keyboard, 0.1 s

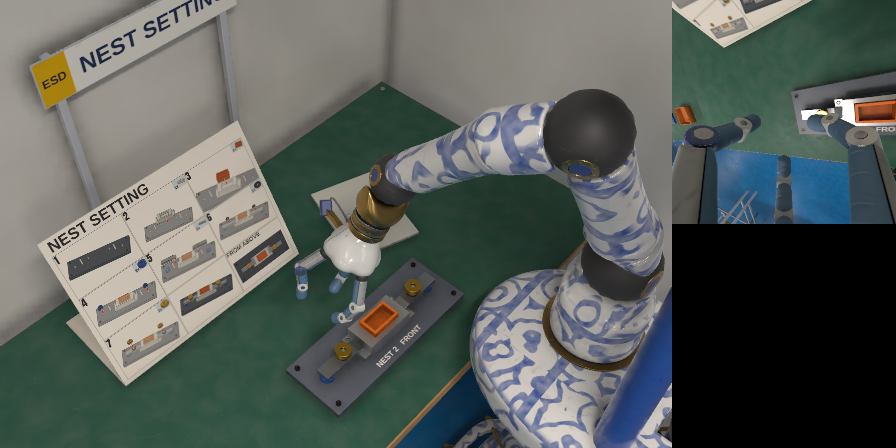R -20 1010 734, -41 90 -17, 91 41 0, 60, tips 0 -38 147, 33 19 147, -33 19 146. Base. Camera 1214, 0 75 66, 100 0 0

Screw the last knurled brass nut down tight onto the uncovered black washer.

> a3 r5 w1 q1 j3 x1
